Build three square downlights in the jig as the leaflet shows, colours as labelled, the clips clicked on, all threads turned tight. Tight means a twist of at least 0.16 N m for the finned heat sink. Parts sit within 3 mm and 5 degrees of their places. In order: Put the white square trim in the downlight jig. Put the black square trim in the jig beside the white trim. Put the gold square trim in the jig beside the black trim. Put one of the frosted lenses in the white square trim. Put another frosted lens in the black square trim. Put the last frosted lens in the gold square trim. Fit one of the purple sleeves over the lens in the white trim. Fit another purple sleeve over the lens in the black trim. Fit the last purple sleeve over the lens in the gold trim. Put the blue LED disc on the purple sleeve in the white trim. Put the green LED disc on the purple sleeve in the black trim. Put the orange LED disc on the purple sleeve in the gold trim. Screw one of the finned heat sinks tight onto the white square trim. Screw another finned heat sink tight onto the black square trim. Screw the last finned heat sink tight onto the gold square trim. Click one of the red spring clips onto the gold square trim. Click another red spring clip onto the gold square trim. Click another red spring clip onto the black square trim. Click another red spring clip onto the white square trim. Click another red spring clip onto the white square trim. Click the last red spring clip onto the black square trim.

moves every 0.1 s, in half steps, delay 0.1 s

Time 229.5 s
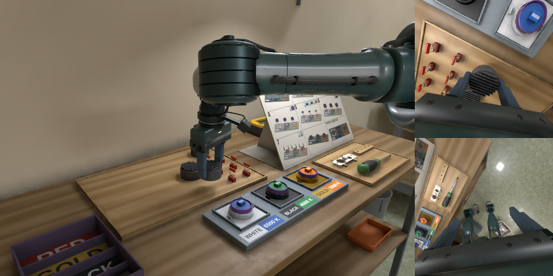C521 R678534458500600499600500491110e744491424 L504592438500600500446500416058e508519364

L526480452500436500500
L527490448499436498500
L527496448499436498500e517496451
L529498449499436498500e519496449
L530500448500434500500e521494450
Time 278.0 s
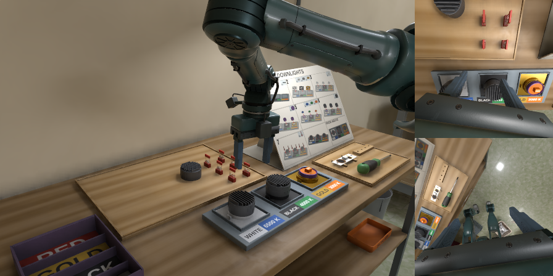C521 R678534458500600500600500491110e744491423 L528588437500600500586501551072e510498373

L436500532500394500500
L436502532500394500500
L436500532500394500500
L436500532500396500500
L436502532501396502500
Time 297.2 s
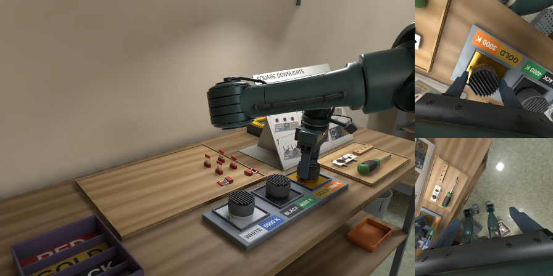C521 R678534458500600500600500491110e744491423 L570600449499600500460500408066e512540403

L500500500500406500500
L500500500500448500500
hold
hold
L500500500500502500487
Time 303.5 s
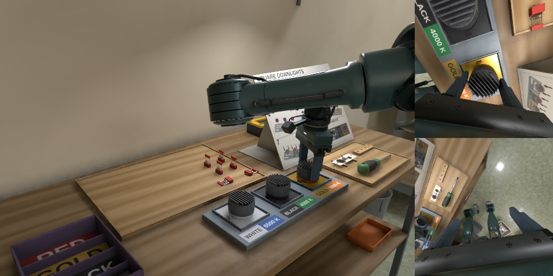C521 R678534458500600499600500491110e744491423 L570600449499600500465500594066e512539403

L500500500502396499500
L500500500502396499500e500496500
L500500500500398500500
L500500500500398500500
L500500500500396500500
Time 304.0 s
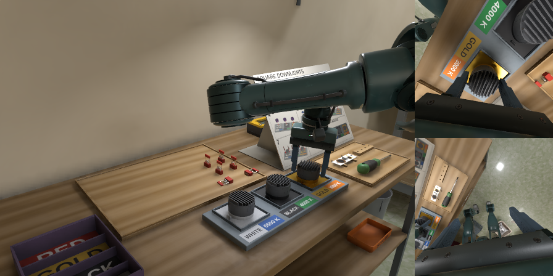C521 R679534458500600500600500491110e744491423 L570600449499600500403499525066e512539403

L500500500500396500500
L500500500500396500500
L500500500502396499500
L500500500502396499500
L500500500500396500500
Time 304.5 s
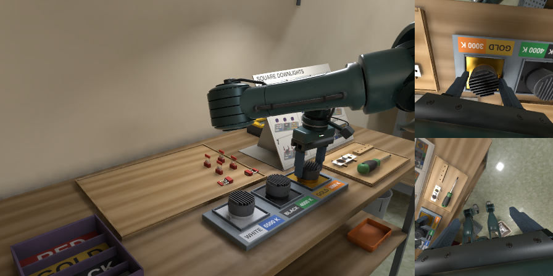C521 R679534458500600499600500491110e744491423 L570600449499600500425499433066e512541402

L500500500500406500500
L500502500500444500500
L500500500500480500500
hold
L500500500500500500487
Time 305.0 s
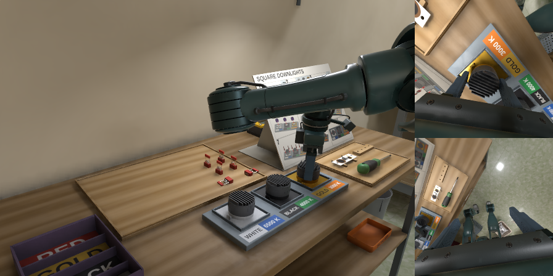C521 R678534458500600499600500491110e744491423 L570600449499600500471500404066e512542402

hold
hold
hold
L500500500500512500500
L500500500500552500493
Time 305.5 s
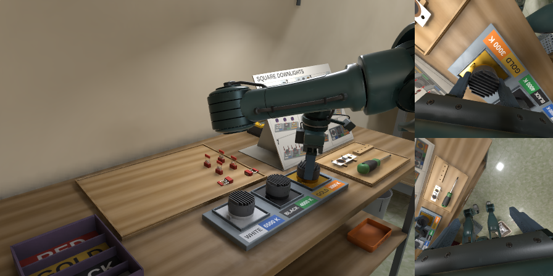C521 R679534458500600499600500491110e744491423 L570600449499600500470500405058e512542402

L500500500498590501504
L500500500498606501500
L500500500500610500500
L500500500500612500500
L500500500498612501500
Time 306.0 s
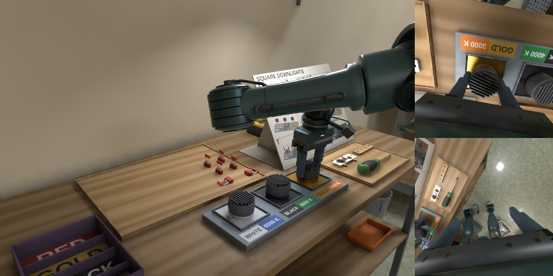C521 R679534458500600499600500491110e744491423 L570600449499600500408499461058e512540403

L499500498498610501500
L499502498500610500500
L500502500501612502500
L500502500501610502500
L500502500500610503500
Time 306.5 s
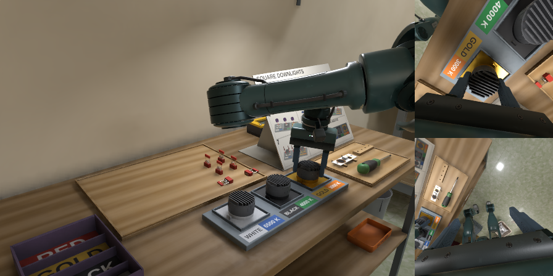C521 R678534458500600500600500491110e744491423 L570600449499600500420499559058e512539403

L499502498498610501500
L499502498498612501500
L500502500501612502500
L500502500501610502500
L500502500500610500500
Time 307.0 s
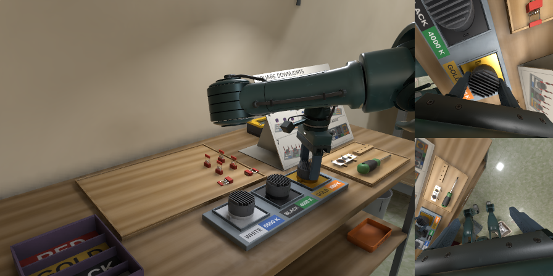C521 R679534458500600499600500491110e744491423 L570600449499600500510500599058e512538404

L500502500500610500500
L500502500500612500500
L500502500500612500500
L500502500500610500500
L500502500501610502500
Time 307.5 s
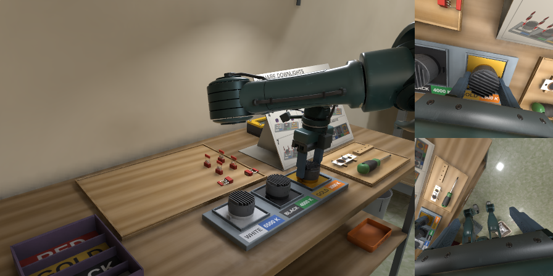C521 R679534458500600499600500491110e744491423 L570600449499600500591501542058e512537404

L500502500500608500500
L500502500500594500500
L500502500500576500500
L500502500500558500500
L500502500500544500500
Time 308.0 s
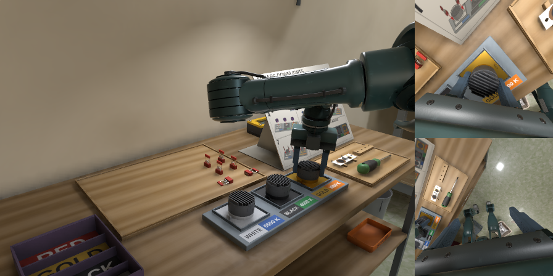C521 R679534458500600500600500491110e744491423 L570600450499600500591501459058e511537404

L500502500498534501500
L499502498498524501500
L500502500500514500500
hold
hold
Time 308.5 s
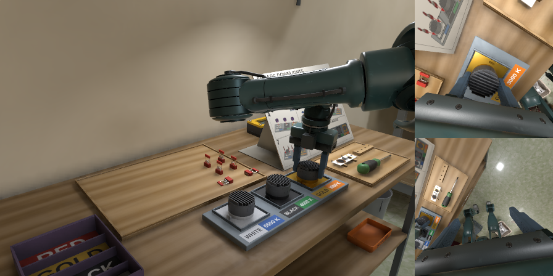C521 R679534458500600500600500491110e744491423 L570601450499600500580500440058e511537404

L500502500500500500510
L500502500500500500508
hold
L500500500
L500500500501490502500
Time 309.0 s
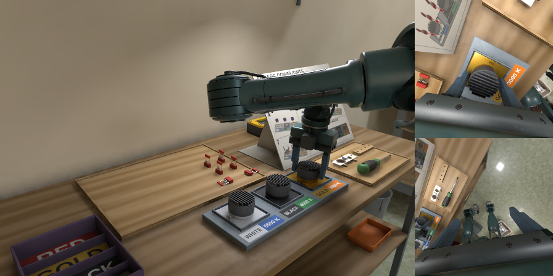C521 R679534458500600499600500491110e744491423 L570601449499600500580500440066e511537404

L500500500501454502500e500496503
L500500500500418500500
L500498500502402499500
L500500500502400499500
L500500500500400500500
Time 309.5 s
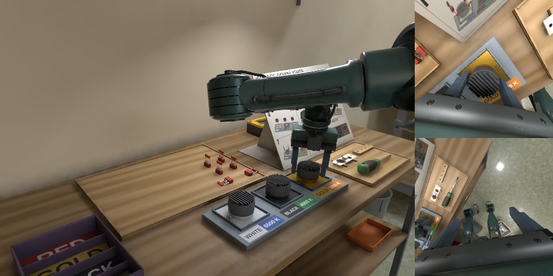C521 R679534458500600499600500491110e744491423 L570601449499600500600501496066e511537404

L500500500499402498500
L500500500502400499500
L500500500502400499500
L500500500500400500500
L500500500500400500500
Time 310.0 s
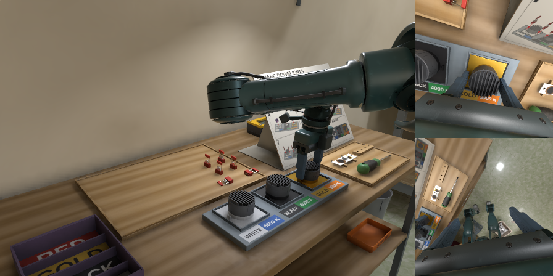C521 R678534458500600500600500491110e744491423 L570601449499600500563501578066e512538404

L500498500502400499500
L500500500502400499500
L500500500500400500500
L501500502500400500500
L500500500500400500500
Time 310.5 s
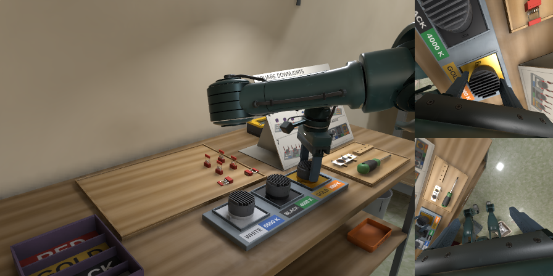C521 R678534458500600499600500491110e744491423 L570601449499600500474500597066e512539404

L500500500502410499500
L500500500502446499500
L500500500500482500500
hold
L500500500500500500487
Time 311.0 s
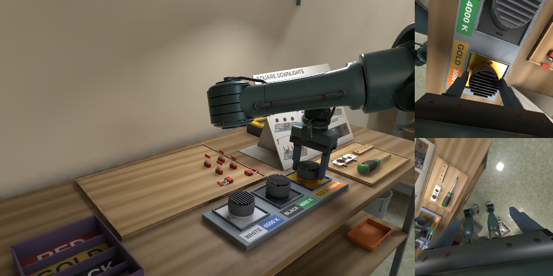C521 R678534458500600499600500491110e744491423 L570601449499600500429499571066e512540403

hold
hold
hold
L500500500500502500500
L500500500500508500493
L500502500500512500504
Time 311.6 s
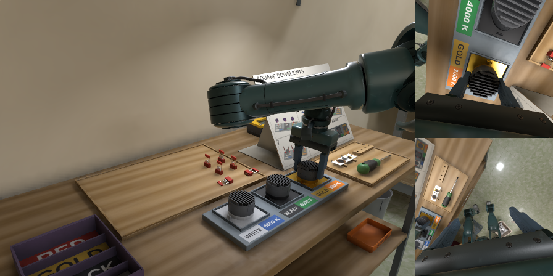C521 R678534458500600499600500491110e744491423 L570601449499600500430499571058e512539403

L500502500500510500500
hold
hold
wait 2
L500500500500504500510
L500500500500504500509
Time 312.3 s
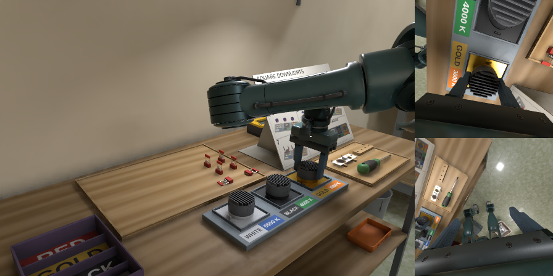C521 R679534458500600500600500491110e744491423 L570601449499600500433499574063e512539403

hold
hold
hold
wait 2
Le499488506
Le499480508
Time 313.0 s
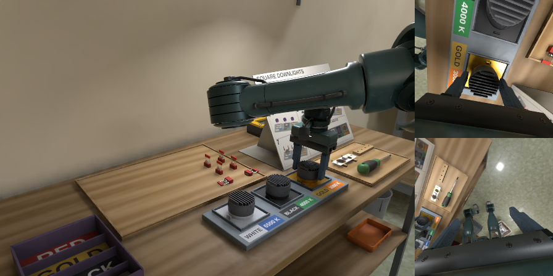C521 R679534458500600499600500491110e744491423 L570601449499600500434499575067e512539403

Le499478508
Le499478508
Le499476508
Le498476507
hold
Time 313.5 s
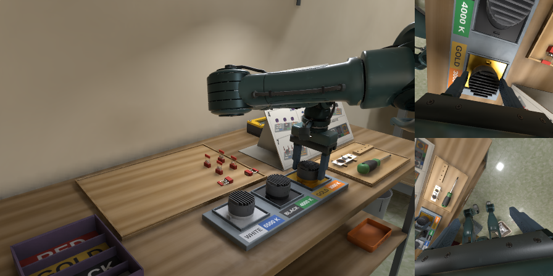C521 R678534458500600500600500491110e744491424 L570601450499600500434499575067e511532406

Le501484507
Le499476508
L500498500
Le499482506
hold
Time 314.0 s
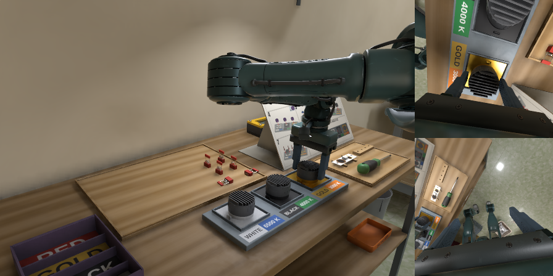C521 R679534458500600499600500491110e744491423 L570601449499600500434499575067e511527407

Le502480509
hold
L500500500e503480510
Le503480510
hold
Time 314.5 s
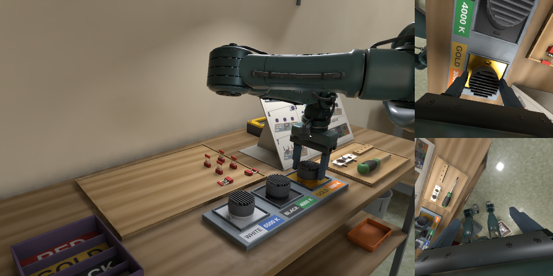C521 R678534458500600500600500491110e744491424 L570601449499600500434499575067e511522409

hold
hold
L500480500
L496458501
L480444503
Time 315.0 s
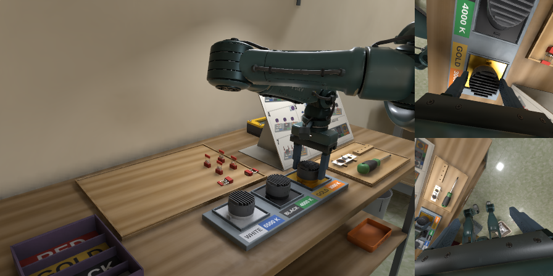C521 R678534458500600499600500491110e744491423 L570599449499600500434499575067e511522409

L458442508498500501467
L430458515498502501500
L407482520
L397496521500502500500
L397500521500504500500
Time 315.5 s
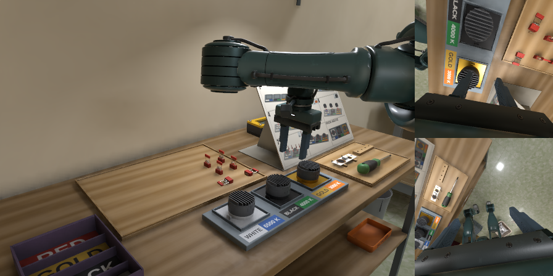C521 R679534458500600499600500491110e744491423 L553587453499600500434500575042e507521393

L398500519
L398500519501502502500
L397502521501502502500
L399504521500504500500
L407514518e501506502
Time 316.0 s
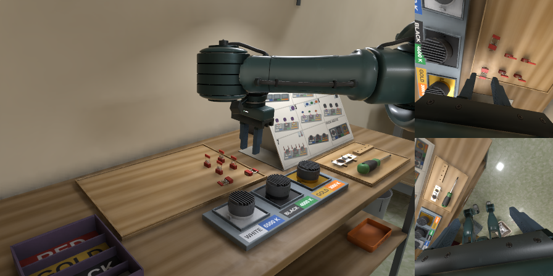C521 R679534458500600500600500491110e744491423 L528587458500600500436500577034e506522387

L418524516
L447530511501502502500
L474530505
L491520502
hold
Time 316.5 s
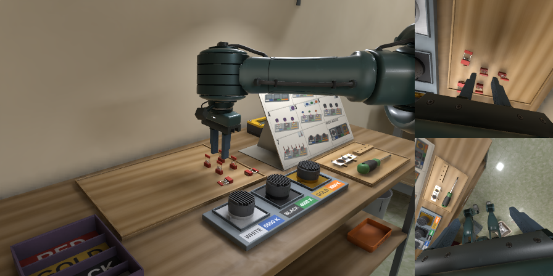C521 R679534458500600500600500491110e744491423 L510594461500600500438500578034e506522388

hold
L502500499500502500500
hold
L500500500
L500502500
L499510498
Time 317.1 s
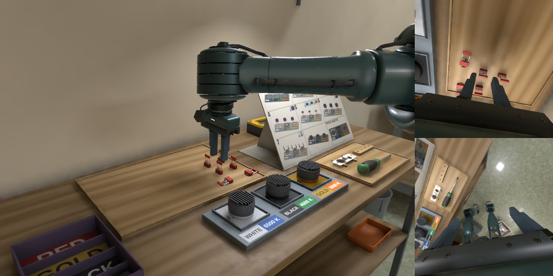C521 R678534458500600499600500491110e744491423 L510594461500600500438500579034e506522388

L500520497
L500534497
L502542499500500500495
L500538500
L500532500
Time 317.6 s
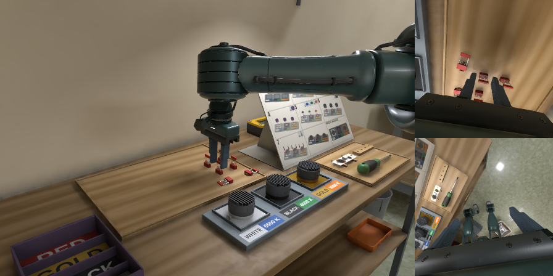C521 R678534458500600499600500491110e744491423 L510602460500600500439500579029e507523390

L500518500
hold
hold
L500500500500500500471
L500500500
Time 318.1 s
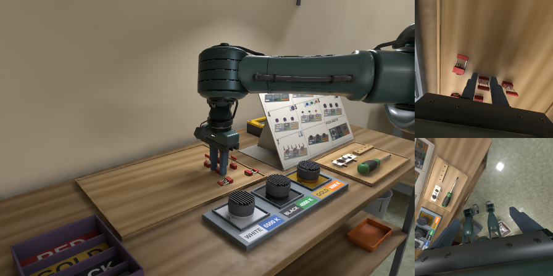C521 R679534458500600500600500491110e744491423 L510606461500600500438500579028e507523391

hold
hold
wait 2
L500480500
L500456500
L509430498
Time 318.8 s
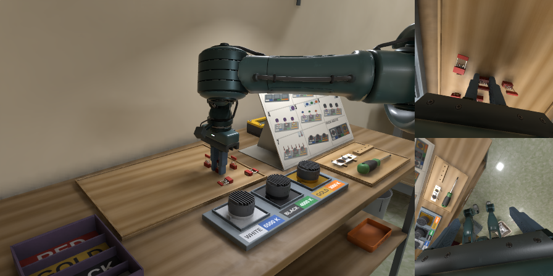C521 R678534458500600499600500491110e744491423 L510603461500600500438500579021e506523389

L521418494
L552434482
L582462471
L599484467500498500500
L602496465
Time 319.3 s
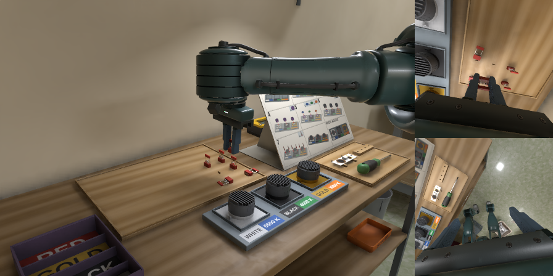C521 R679534458500600499600500491110e744491423 L523587456499600500438499579022e506522383

L605502465499498498500
L605502465
L605502465499498498500
L600508465
L582528471
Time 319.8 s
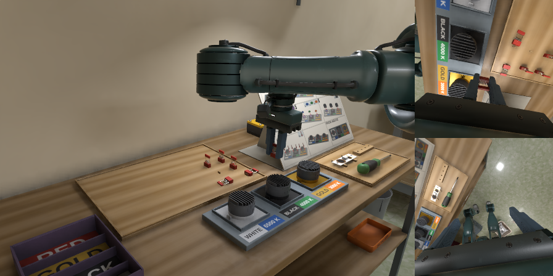C521 R679534458500600499600500491110e744491423 L551587447499600500437499578021e506522389

L559544478500498497500
L533548490
L512540496
L502522499
hold
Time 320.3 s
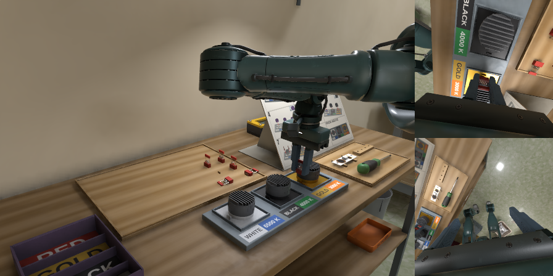C521 R678534458500600499600500491110e744491423 L562597443500600500436500577021e507523395

hold
L498500501
hold
hold
L501510502498502501500
L502520503
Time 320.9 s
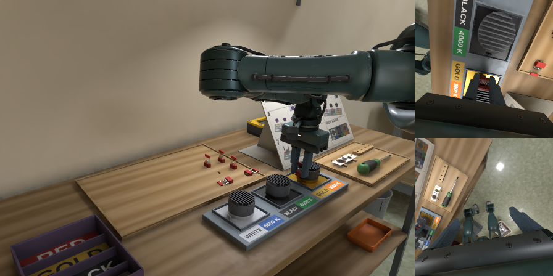C521 R679534458500600500600500491110e744491423 L562598443500600500436500577021e508523396

L501522502500502500500
L500516500
L500512500
L500508500
hold
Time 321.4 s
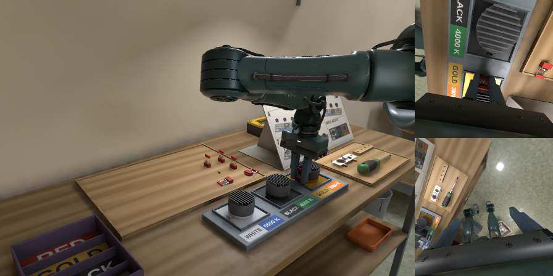C521 R679534458500600500600500491110e744491423 L562603443500600500437500578021e508524398

hold
L500512500
L500520500
L500528500
L500532500
L499522498
